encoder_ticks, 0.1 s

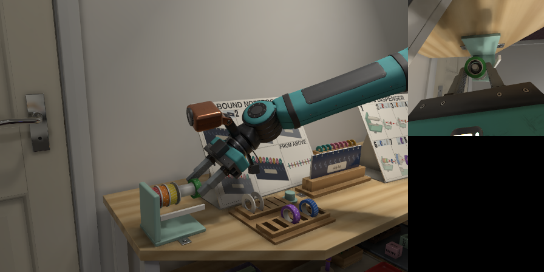R joints -41 19 93 53 33 -85, 679 674 94, 19 75 -63, -98 9 -19, 45. Base. Camera 116 1070 371, 78 -58 -22, -59 -81 0
1577,2267,3108,2646,2427,1081,45,0,0,2048

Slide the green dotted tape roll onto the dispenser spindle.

1564,2285,3082,2631,2422,1106,42,0,0,2048
